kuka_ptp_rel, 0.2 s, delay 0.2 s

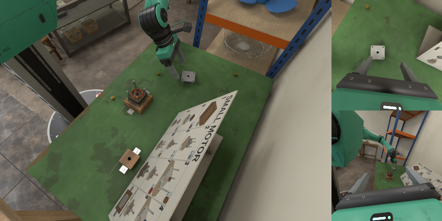R joints -26 49 44 133 -37 75 -82, 323 -309 330, 14 99 -7, 90 -10 42, 110. L joints 85 55 -102 120 -129 75 90, 575 267 102, 45 12 -88, 27 -96 1, 84. Torso joints 637. Base. Camera 795 -176 617, -27 42 -87, 84 54 0

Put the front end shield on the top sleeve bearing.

L: PTP_REL {A1 -1.87, A2 0.09, A3 -0.29, A4 -2.06, A5 -1.55, A6 -2.00, A7 0.11}
